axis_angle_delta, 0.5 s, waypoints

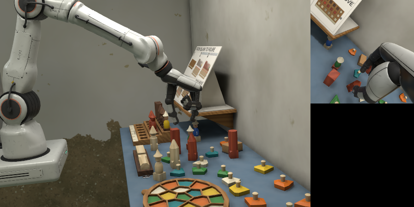R 643 -47 154, -1 2 -100, 97 25 -1, 27, tips 21 33 176, 22 100 178, 9 61 105, -14 57 94, -30 56 84. Base. Camera 398 -1310 433, 11 98 -17, 99 -12 -8

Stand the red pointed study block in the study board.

position: 1.7 -2.2 -1.7; rotation: -0.30 -0.17 0.94 5.0; gripper: 2.7; thumb: 0.0 0.1 0.0; index: 0.0 -0.1 0.0; middle: 0.0 0.0 0.0; ring: 0.0 0.0 0.0; little: 0.0 0.0 0.0
base: 0.0 0.0 0.0
